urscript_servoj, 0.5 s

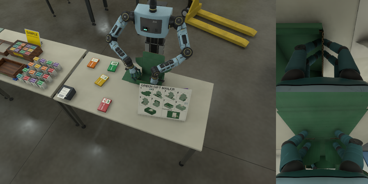R joints 25 39 -60 103 55 -64 -126, 378 -67 826, 2 41 -91, -100 7 1, 67, tips 18 -44 132, 19 40 132, -19 39 132, -19 -40 132. L joints 55 32 -81 85 61 -78 -131, 469 131 848, 0 0 -100, 100 -8 0, 0, tips 18 6 130, 19 -6 130, -19 -6 130, -19 7 130. Torso joints 794. Base. Camera 1423 316 2190, -52 -20 -83, -29 96 -4
servoj([0.4396, 0.6739, -1.0483, 1.8010, 0.9677, -1.1109, -2.2012]) # right
rq_move(102) # right
set_thumb([0.018, -0.044, 0.132]) # right
set_index([0.019, 0.040, 0.132]) # right
set_middle([-0.019, 0.039, 0.132]) # right
set_ring([-0.019, -0.040, 0.132]) # right
servoj([0.9593, 0.5531, -1.4058, 1.4849, 1.0680, -1.3621, -2.2786]) # left
rq_move(255) # left
set_thumb([0.018, 0.006, 0.130]) # left
set_index([0.019, -0.006, 0.130]) # left
set_middle([-0.019, -0.006, 0.130]) # left
set_ring([-0.019, 0.007, 0.130]) # left
set_torso([0.794])
set_base([0.000, 0.000, 0.0000])

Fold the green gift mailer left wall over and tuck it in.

servoj([0.2260, 1.0359, -0.7865, 1.8944, 1.4093, -0.9005, -2.0390]) # right
rq_move(84) # right
set_thumb([0.019, -0.046, 0.131]) # right
set_index([0.019, 0.045, 0.131]) # right
set_middle([-0.019, 0.044, 0.131]) # right
set_ring([-0.019, -0.044, 0.131]) # right
servoj([0.9503, 0.5433, -1.4128, 1.4614, 1.0637, -1.3491, -2.2874]) # left
rq_move(254) # left
set_thumb([0.018, -0.015, 0.117]) # left
set_index([0.019, 0.026, 0.106]) # left
set_middle([-0.019, 0.026, 0.106]) # left
set_ring([-0.019, -0.026, 0.106]) # left
set_base([0.000, 0.000, 0.0001])
